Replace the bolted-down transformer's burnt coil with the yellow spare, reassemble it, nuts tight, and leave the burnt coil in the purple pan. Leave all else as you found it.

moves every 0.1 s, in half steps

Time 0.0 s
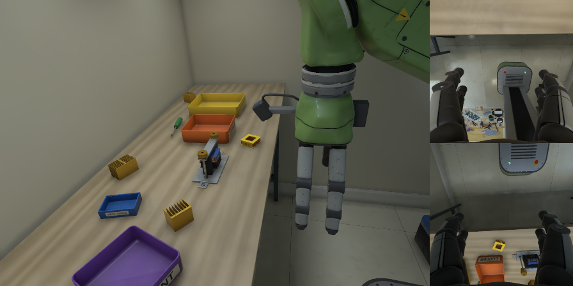C529 R567563419500600500468500405126t518426647i518574647m482574647r482426647e634528393 L532562327500600500532500595126t518574647i518426647m482426647r482574647e599526300

R502498500 L502498500
R502494500 L502494500
R502480500e500482500 L502480500e500482500
R502464500e500466500 L502464500e500466500
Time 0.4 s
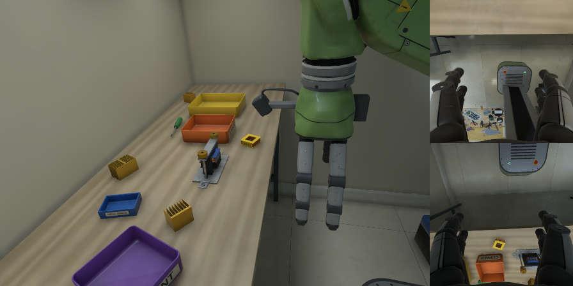C529 R566561419500600500468500405126t518426647i518574647m482574647r482426647e633526393 L532560327500600500532500595126t518574647i518426647m482426647r482574647e598525301

R502452500e500454500 L502452500e498458500
R502450500e500452500 L502450498e498458500
R502452500e500454500 L502452500e498456500
R502462500e500464500 L502462500e502458500
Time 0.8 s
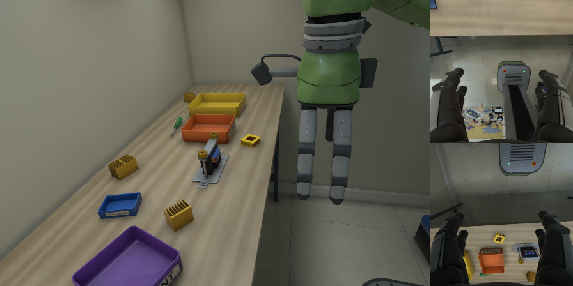C529 R567550419500600500468500405126t518426647i518574647m482574647r482426647e633516393 L532549327500600500532500595126t518574647i518426647m482426647r482574647e598515301

R502480500e500480500 L502480500e502474500
hold
hold
hold
hold
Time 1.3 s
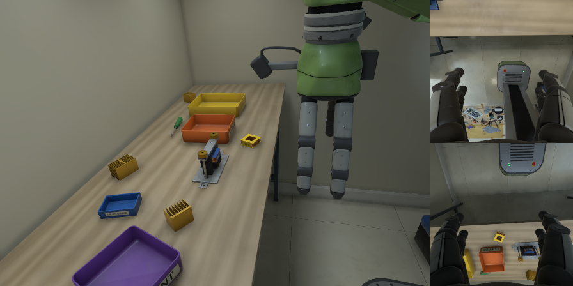C529 R566548419500600500468500405126t518426647i518574647m482574647r482426647e633513393 L532547327500600500532500595126t518574647i518426647m482426647r482574647e598511301

hold
B503499500
B511495500
B521490500
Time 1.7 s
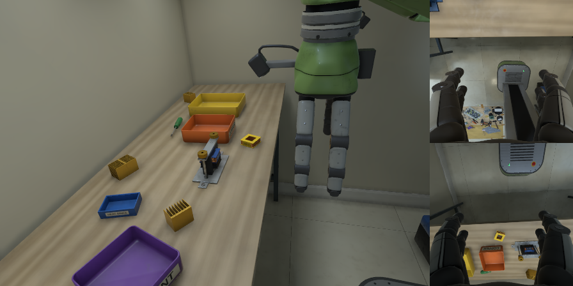C529 R566548419500600500468500405126t518426647i518574647m482574647r482426647e632513394 L531547328500600500532500595126t518574647i518426647m482426647r482574647e597511302

B531485500
B540481500
B547478500
B551476501
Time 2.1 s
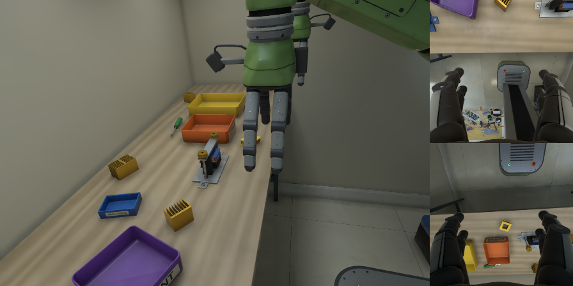C529 R549548435500600500468500405126t518426647i518574647m482574647r482426647e618513407 L515547343500600500532500595126t518574647i518426647m482426647r482574647e584511315

B553475501
B554475500
B552476500
B547478500
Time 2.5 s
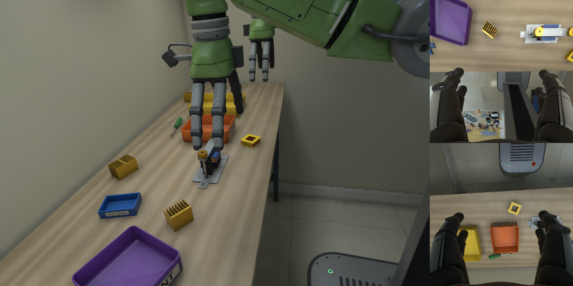C529 R530548453500600500469500405126t518426647i518574647m482574647r482426647e600513425 L496547361500600500532500595126t518574647i518426647m482426647r482574647e565511332

B541481500
R505496495 B534484500
B525488500
B515493500
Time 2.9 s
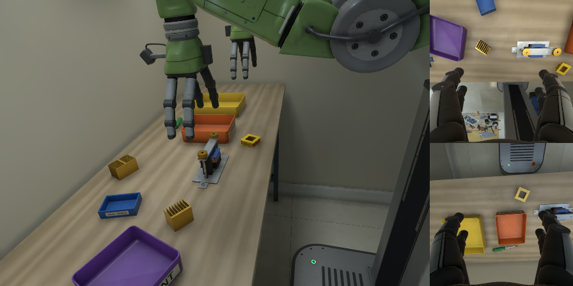C529 R520548463500600499469500405126t518426647i518574647m482574647r482426647e588513436 L485547372500600499532500595126t518574647i518426647m482426647r482574647e553511344

hold
hold
hold
hold
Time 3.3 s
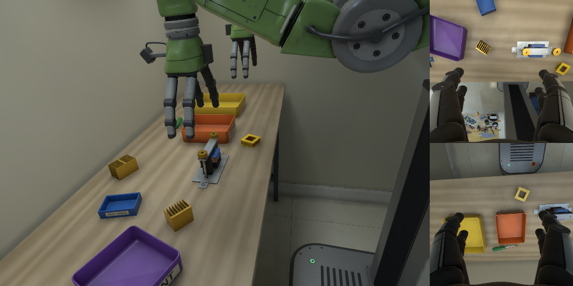C529 R520548463500600500469500405126t518426647i518574647m482574647r482426647e587513437 L485547371500600500532500595126t518574647i518426647m482426647r482574647e552511345

hold
hold
hold
hold
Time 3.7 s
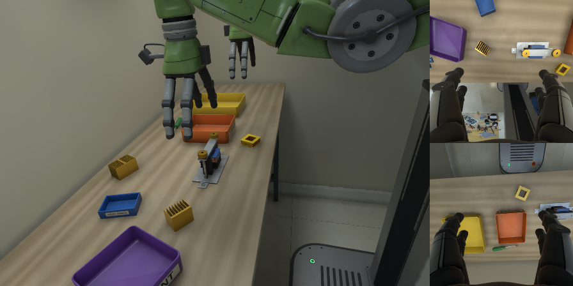C529 R519548463500600500469500405126t518426647i518574647m482574647r482426647e586513437 L484547372500600500532500595126t518574647i518426647m482426647r482574647e551511345

hold
hold
R488498514500504500500 L503502506500520500500t500496500i500504500m500504500r500496500
R476500537500512500500 L503506514500546500500t500490500i500510500m500510500r500490500
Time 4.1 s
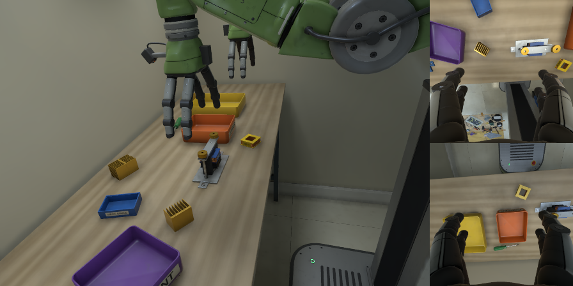C529 R518548465500600500466500406126t518426647i518574647m482574647r482426647e585513438 L485547373500600500542500591126t518572647i518428647m482428647r482572647e551512345

R488500565500520500500 L502510524500570500500t500488500i500512500m500512500r500488500
R508500588500526500500 L504514530502588498500t500490500i500511500m500511500r500489500
R533498598500530500500 L506514533502600498500t500493500i500511500m500511500r500489500
R549496599502532502500 L510514533502604500500t500495500i500511500m500511500r500489500
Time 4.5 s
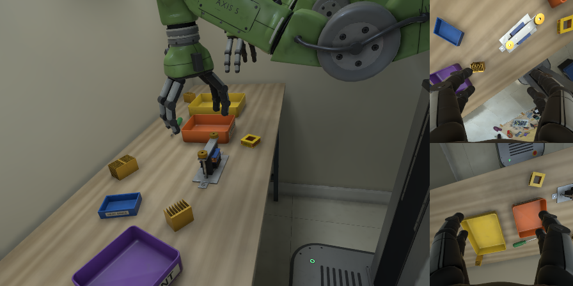C529 R520548485501600499448499415126t518426647i518574647m482574647r482426647e580512444 L485551379501600500590499543099t518559647i518443647m482443647r482557647e550515347

R553498598502534502500 L512512532502604500500t500495500i500511500m500511500r500489500
R551498596502534500500 L508512531504604499500t500494500i500511500m500511500r500489500
R548498595502532500500 L506514531504606499500t500493500i500511500m500511500r500489500
R547498589502528500500 L504516534504606499500t500492500i500511500m500511500r500489500
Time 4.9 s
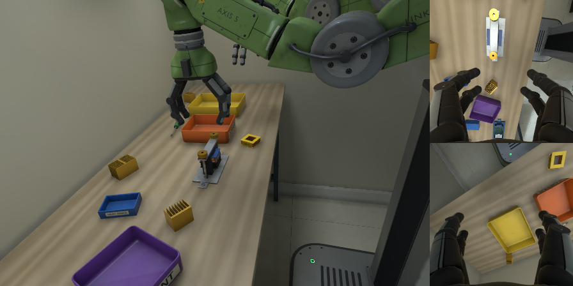C529 R531548506500600499428499430126t518426647i518574647m482574647r482426647e579513452 L487554387502600501594498465079t518551647i518456647m482456647r482544647e548518349

R540498570502522500500 L504516534504606499500t500491500i500512500m500512500r500488500e492504512
R527498546502514500500 L508514531504606499500t500491500i500512500m500512500r500488500e498496509
R514498520502508500500 L509514529504604501500t500491500i500512500m500512500r500488500e498494509
R507498503 L508514531504604501500t500491500i500506500m500506500r500494500
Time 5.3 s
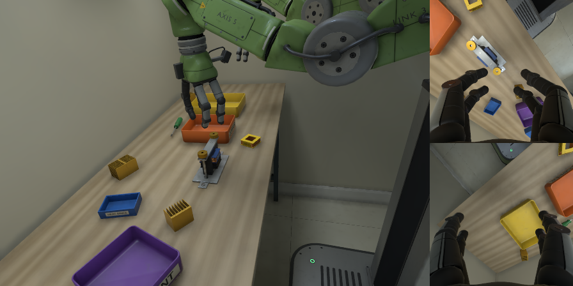C529 R536548515500600499422499437126t518426647i518574647m482574647r482426647e579512457 L488557394503600501549499413057t518541647i518468647m482468647r482532647e547518352

L506514529504606501500t500488500i500506500m500506500r500494500
L506512531506606501500t500488500i500504500m500504500r500496500
L506514531506606501500t500496499i500507498m500507498r500493498
L506514531504606501500t500484495i500525491m500525491r500475491
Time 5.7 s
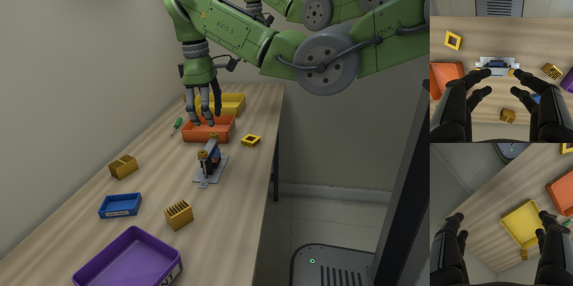C529 R536548515500600500422500438126t518426647i518574647m482574647r482426647e579513457 L489560401504600502471503404038t518529647i518475647m482475647r482525647e545522355

L506514531504606501500t500498500i500502500m500502500r500498500
L508514531506604501500t500487497i500514496m500514496r500486496
L508514531506604501500t500504502i500488504m500488504r500513504
L508514531506606501500
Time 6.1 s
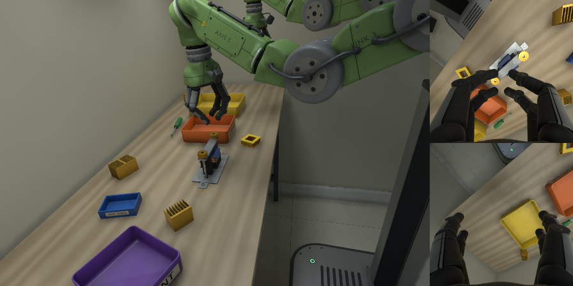C529 R536548515500600500422500438126t518426647i518574647m482574647r482426647e579513457 L490564409505600502407505464021t518521645i518484645m482484645r482516645e542527360

L506514531506606501500i500488503m500488503r500512503
L506514531507604503500
L506512531507604503500
L508512531507604503500
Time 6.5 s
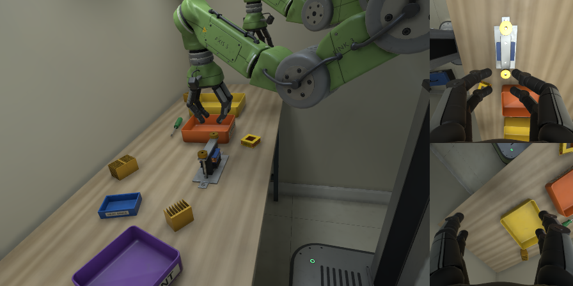C529 R536548515500600500422500438126t518426647i518574647m482574647r482426647e579513457 L491567417506600502409504542034t518525646i518475646m482475646r482525646e540531364

L507514529508602500500
L507512527508596500500
L504508522507576503500
L503506514504552501500
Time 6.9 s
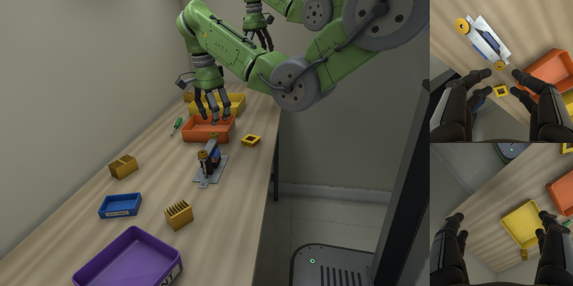C529 R536548515500600500422500438126t518426647i518574647m482574647r482426647e579513457 L492570423506600502449501586034t518525646i518475646m482475646r482525646e538534368

L503502506502526500500
L502498500502508502500
hold
hold
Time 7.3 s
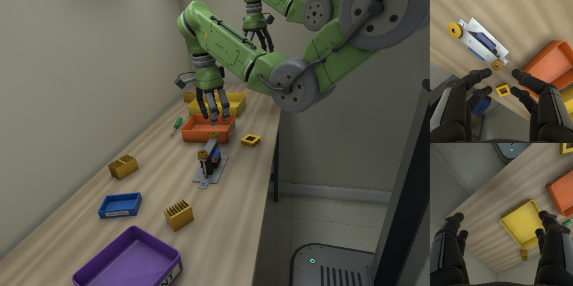C529 R536548515500600500422500438126t518426647i518574647m482574647r482426647e579513457 L493570424506600503459500591034t518525646i518475646m482475646r482525646e538534368

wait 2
R502496498 L501498496
R501496496
L503498495
Le505468495
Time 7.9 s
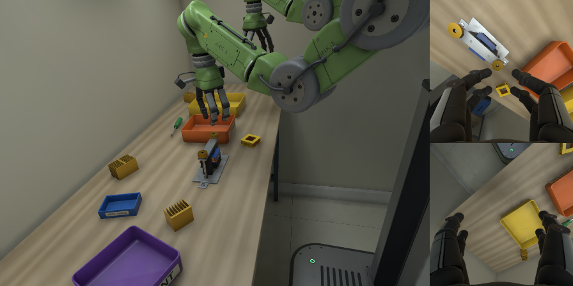C529 R536548515500600500422500438126t518426647i518574647m482574647r482426647e579512457 L493570423506600503459500591034t518525646i518475646m482475646r482525646e538534368

Le503466493
Le503466495
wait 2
L505506493500514500500
L508516488500528500500e505504493
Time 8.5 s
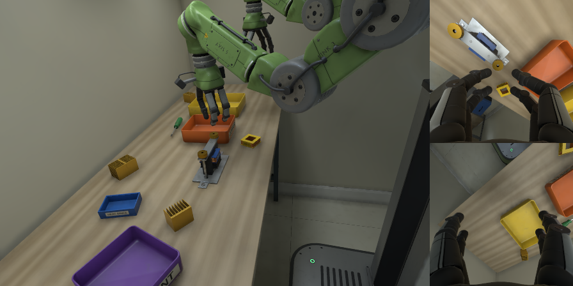C529 R536548515500600500422500438126t518426647i518574647m482574647r482426647e579512457 L493571423506600503463500593034t518525646i518475646m482475646r482525646e538535368

L510526486500536500500e508506490
L511534484500538500500e510512488
L508534488500526500500e508514490
L503528495t500498500i500502500m500502500r500498500
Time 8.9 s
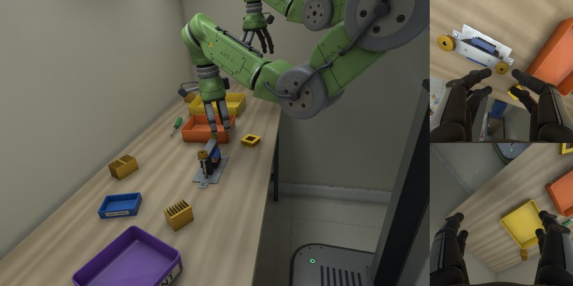C529 R536548515500600500422500438126t518426647i518574647m482574647r482426647e579512457 L495577420507600501485500599034t518525646i518475646m482475646r482525646e541537366

L502524498t500492500i500508500m500508500r500492500
L502518498t500488500i500512500m500512500r500488500
L500510498t500497499i500505499m500505499r500495499
Lt500490495i500516493m500516493r500484493
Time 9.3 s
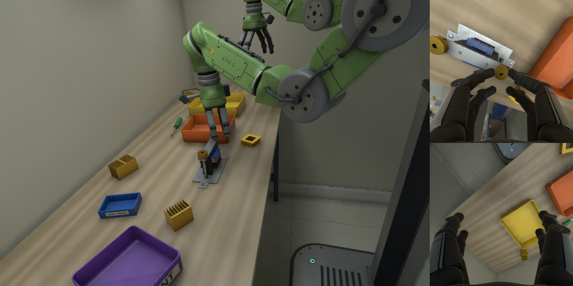C529 R536548515500600500422500438126t518426647i518574647m482574647r482426647e579512457 L495582421507600501487500599021t518518647i518481647m482484646r482516646e541538365

Lt500480490i500530484m500527485r500473485
L502498498t500474487i500537479m500533481r500467481
L502498500500492500500m500523486r500477486
L499498504500452500500t500474487i500537480m500523487r500477487
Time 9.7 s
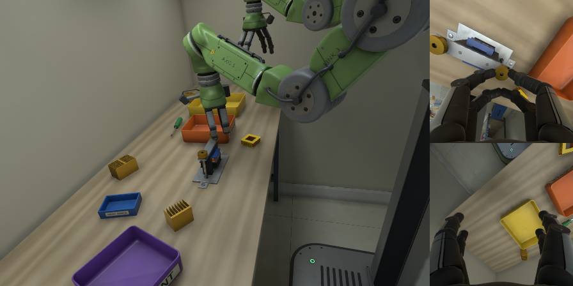C529 R536548515500600500422500438126t518426647i518574647m482574647r482426647e579512457 L495582421507600501485500599017t518517645i518483645m482495641r482505641e541538365

L496496511500410500500
L494496511500392500500
L492498510500388502500
L487498508500386502500
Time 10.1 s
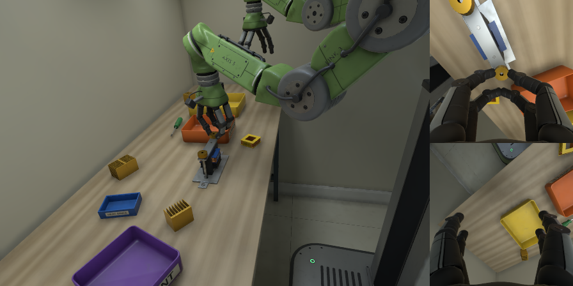C529 R536548515500600500422500438126t518426647i518574647m482574647r482426647e579512457 L493582423504600505421500561017t518516645i518483646m482495641r482505641e541537365

L487498505502386500500
L486498501502388500500
L485498497500388500500
L485498495500388500500
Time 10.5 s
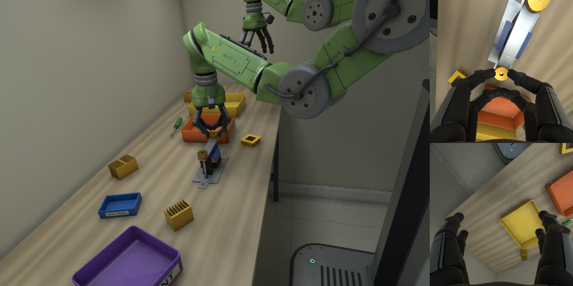C529 R536548515500600500422500438126t518426647i518574647m482574647r482426647e579512457 L489582424499600507402500480017t518516645i518483646m482495641r482505641e542536365

L486498490500388500500e500498502
L488498488500386500500e502500502
L491498485500386500500e500498500
L493498483500388500500
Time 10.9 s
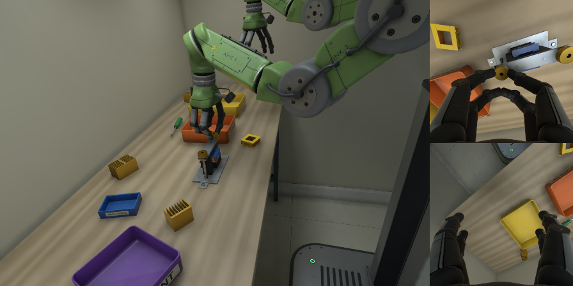C529 R536548515500600500422500438126t518426647i518574647m482574647r482426647e579512457 L487582422494600504451500413017t518517645i518483646m482495641r482505641e542536364

L497498482500388500500
L501498482500386500500i500537478m500523485r500476485
L503498483500388500500
L507498482500388500500
